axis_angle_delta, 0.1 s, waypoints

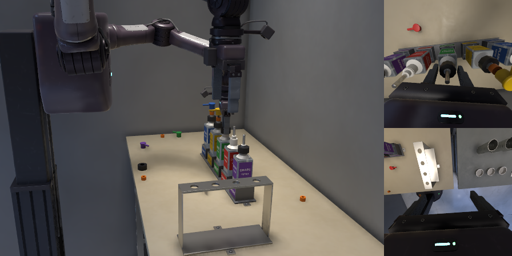R 376 -401 449, 0 0 -100, 0 -100 0, 110. L 569 179 194, 0 0 -100, 19 98 0, 47. Base. Camera 131 -1174 634, 21 93 -29, 98 -22 1

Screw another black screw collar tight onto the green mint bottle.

right position: 0.0 0.0 0.0; rotation: -0.60 -0.80 -0.03 0.1
left position: 0.0 0.0 -0.1; rotation: -0.14 -0.18 -0.97 0.2; gripper: 3.1
base: 0.0 0.0 0.0
